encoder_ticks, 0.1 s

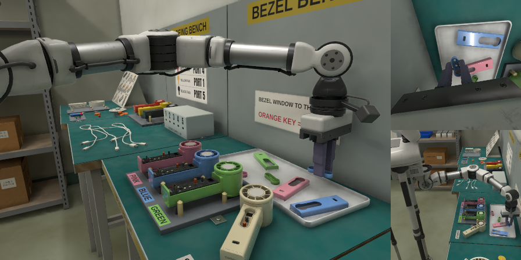R joints -1 96 98 75 83 83 30, 742 -361 57, 1 -1 -100, -97 23 -1, 19. Torso joints 602. Base. Camera 182 -522 290, 70 66 -26, 68 -73 -4
2035,3137,3161,2897,2988,2996,2395,19,602,0,0,2048

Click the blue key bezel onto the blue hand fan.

1961,3174,3127,3007,2964,3026,2502,8,602,0,0,2048
